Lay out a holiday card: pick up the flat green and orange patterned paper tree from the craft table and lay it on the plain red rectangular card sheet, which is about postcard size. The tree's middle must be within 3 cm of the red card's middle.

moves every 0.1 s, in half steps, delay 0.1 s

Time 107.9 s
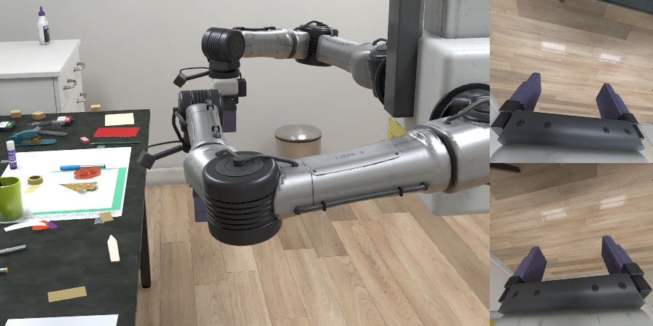C520 R485615638500600500490500599094e542581695 L477626545500600500490500599094e495588465

hold
B500499501
B500495503
B500489507
B500483511
B500477514
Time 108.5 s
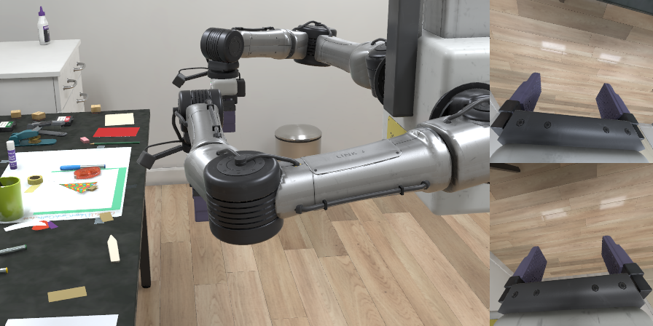C520 R484616639500600500489500599094e540581697 L477626545500600500489500599094e496588466

B500472517
B499466520
B498461523
B497456526
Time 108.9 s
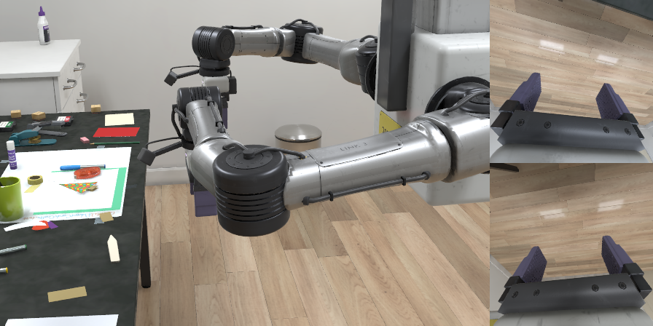C520 R478615645500600500484500599094e532581706 L476626551500600500484500599094e499588473

B497452529
B496447532
B493443534
B491440536
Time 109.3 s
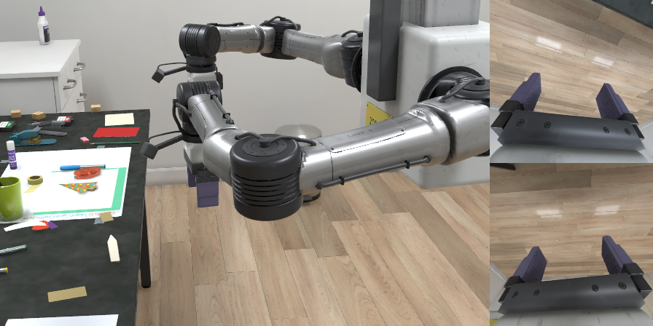C520 R470615656500600500476500597094e518581721 L475626562500600500476500597094e504588486

B489436538
B487433540
B485431541
B482430542
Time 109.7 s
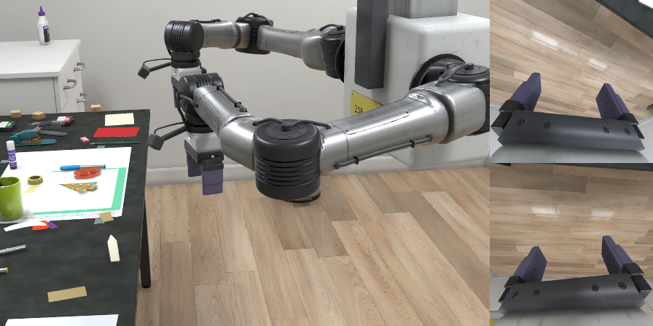C520 R460615670500600500465500594094e501581739 L476626577500600500465500594094e513588505

B479429543
B477428544
B475429544
B472430543
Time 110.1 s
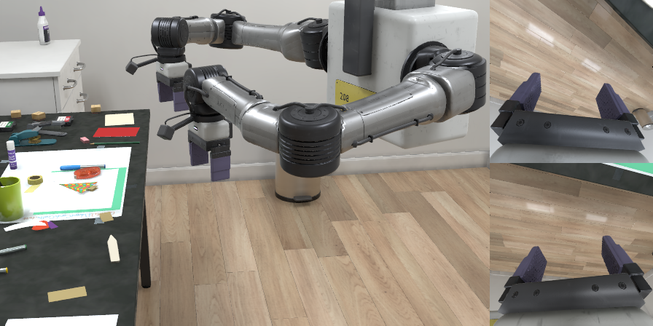C520 R450616685500600500454500589094e482581759 L478627595500600500454500589094e524588528

B470431543
B468433542
B467436542
B467439541
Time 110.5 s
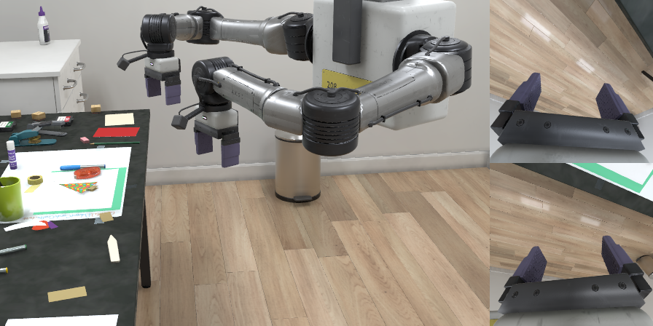C520 R442615700500600500443500582094e464581777 L481626614500600500443500582094e535588554

B466443539
B465447537
B466450535
B468454534
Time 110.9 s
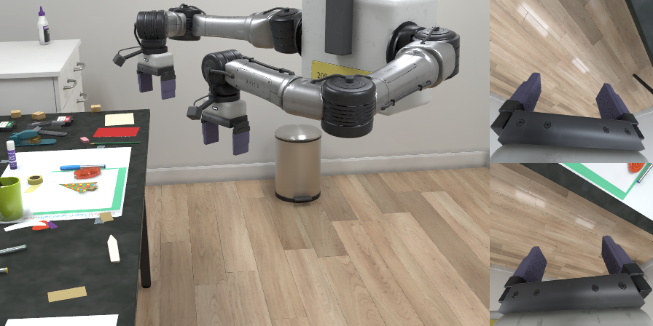C520 R437615712500600500433500575094e450581792 L486626632500600500434500575094e547588578

B469459531
B471464528
B473468526
B476472523
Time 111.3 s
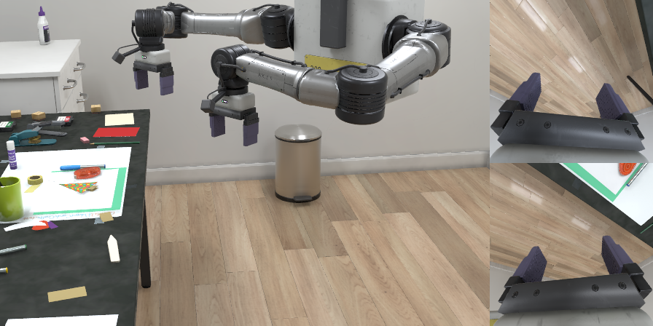C520 R434615722500600500427500568094e440581802 L490626646500600500427500568094e556588598

B479476520
B482481516
B485485513
B489489510
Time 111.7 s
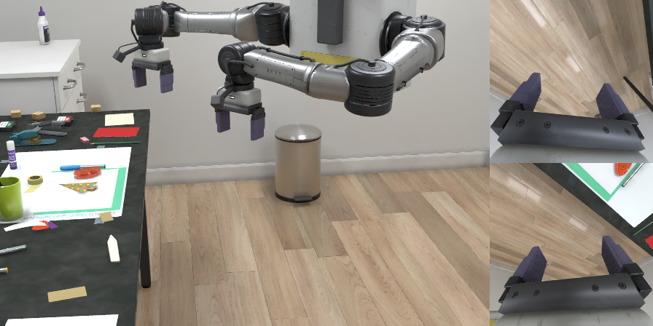C520 R433615727500600500423500564094e434581808 L493626655500600500423500564094e562588611

B493493506
hold
hold
hold
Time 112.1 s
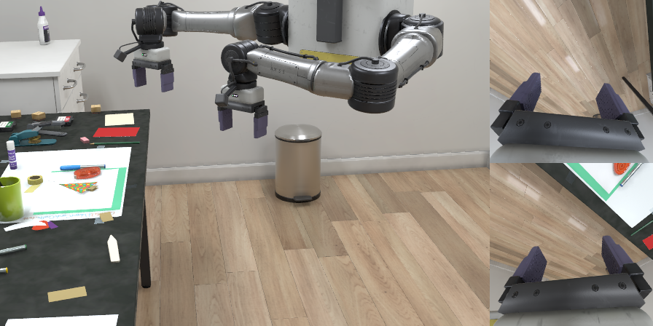C520 R433615730500600500422500562094e432581810 L495627659500600500422500562094e564588616

R485514491500508500500
R469530484500518500500
R450548474500534500500
R438558466500546500500
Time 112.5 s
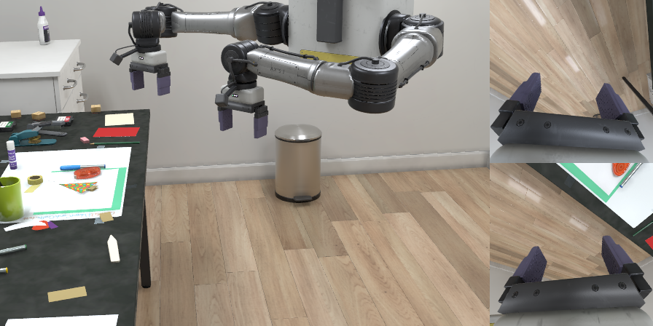C520 R430618727500600500426500567094e431582808 L495626658500600500422500562094e564588616

R431566461500554500500
R427570459498558501500
R426574460498558501500
R426574460498558501500
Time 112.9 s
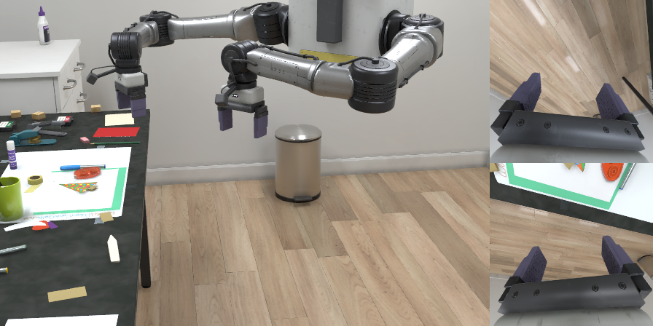C520 R416632720501600500455500589094e429587800 L495626658500600500422500562094e564588616

R430578462500558500500
R434580464501558502500
R442582468500556503500e494530445
R450580471498556501500
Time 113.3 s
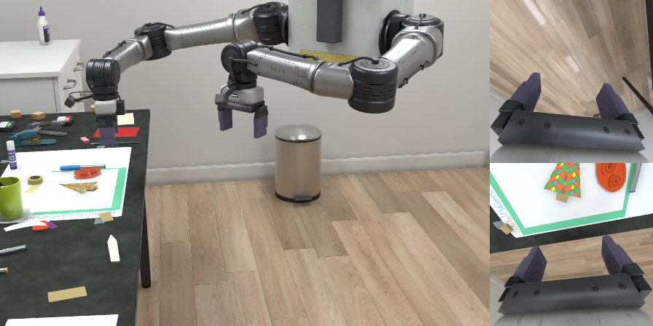C520 R401648712501600501496499600094e427595788 L495626658500600500422500562094e564588616

R458572478498552501500
R468562483500542503500
R480550488500526503500
R485538491498514501500
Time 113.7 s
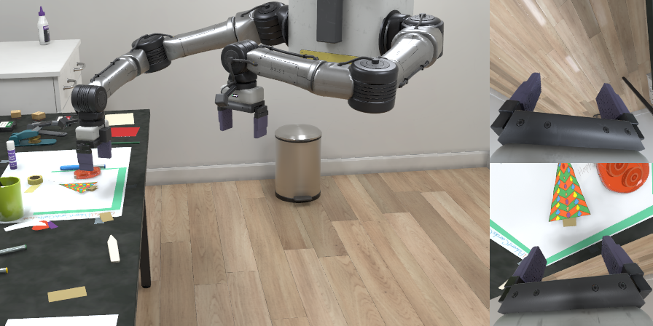C520 R392664707500600500532500595094e426601779 L495626658500600500422500562094e564588616

R492520496
hold
R500500500
hold
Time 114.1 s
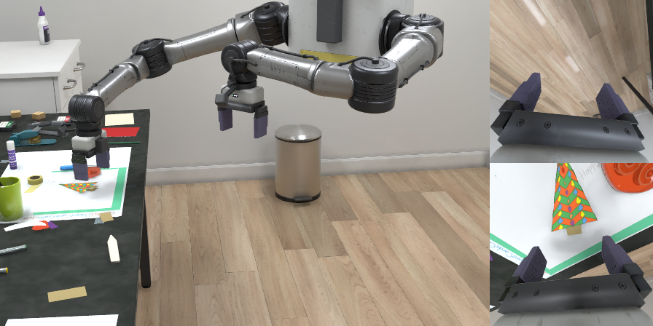C520 R391669705500600500538500593094e427604776 L495626658500600500422500562094e564588616

R500500500
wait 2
R485506507500500500490
R470512517
R461518525
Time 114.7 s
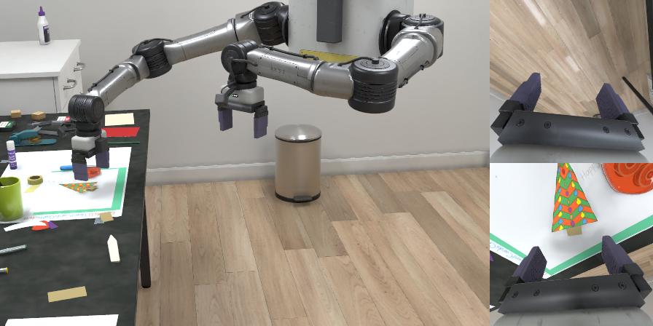C520 R389669706500600500538500593094e427604776 L495626658500600500422500562094e564588616

R459522526
R461528522
R467532517500502500500
R479532512
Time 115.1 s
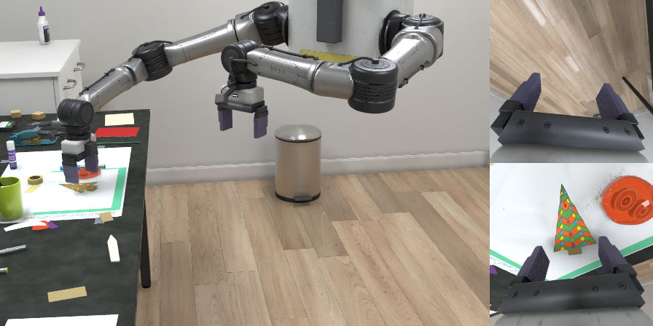C520 R381674711500600500538500593084e427606774 L495626658500600500422500562094e564588616

R486528509
R493522504501500502500
R498518501
hold
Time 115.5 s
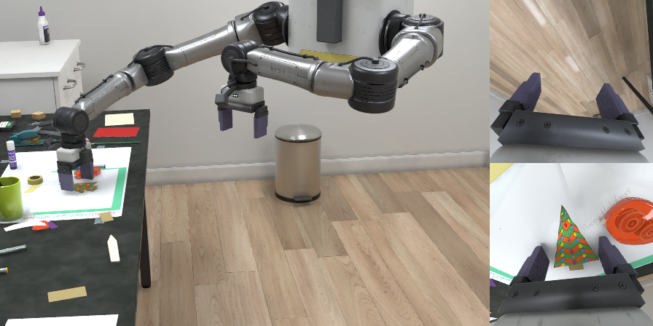C520 R377680713500600500538500592084e428609772 L495626658500600500422500562094e564588616

hold
hold
hold
hold
R500500500500500500479
